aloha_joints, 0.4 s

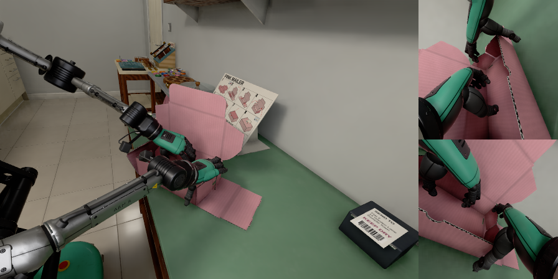R joints 29 34 -39 83 44 -32 -3, 589 -149 45, 26 14 -95, 84 46 30, 96, tips 15 -24 116, 21 122 113, 3 127 111, -12 121 113, -29 117 92. L joints 53 19 -77 81 16 -51 29, 556 -25 48, 29 19 -94, -75 65 -10, 58, tips 15 -10 125, 21 -83 125, 4 -83 125, -13 -83 122, -27 -86 109. Torso joints 317. Base. Camera 375 -544 457, 43 76 -49, 89 -44 9
[0.932, 0.325, -1.340, 1.416, 0.275, -0.893, 0.509, 0.60, 0.015, -0.010, 0.125, 0.021, -0.083, 0.125, 0.004, -0.083, 0.125, -0.013, -0.083, 0.122, -0.027, -0.086, 0.109, 0.514, 0.588, -0.682, 1.447, 0.772, -0.559, -0.053, 1.00, 0.015, -0.024, 0.116, 0.021, 0.122, 0.113, 0.003, 0.127, 0.111, -0.012, 0.121, 0.113, -0.029, 0.117, 0.092, 0.317, 0.000, 0.000, 0.000]

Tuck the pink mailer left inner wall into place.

[0.918, 0.452, -1.278, 1.718, 0.157, -1.065, 0.661, 0.61, 0.015, -0.010, 0.125, 0.021, -0.083, 0.125, 0.004, -0.083, 0.125, -0.012, -0.084, 0.122, -0.027, -0.086, 0.109, 0.522, 0.580, -0.689, 1.429, 0.771, -0.567, -0.058, 1.00, 0.015, -0.023, 0.117, 0.021, 0.120, 0.115, 0.004, 0.121, 0.115, -0.012, 0.119, 0.115, -0.028, 0.116, 0.094, 0.317, 0.000, 0.000, 0.000]
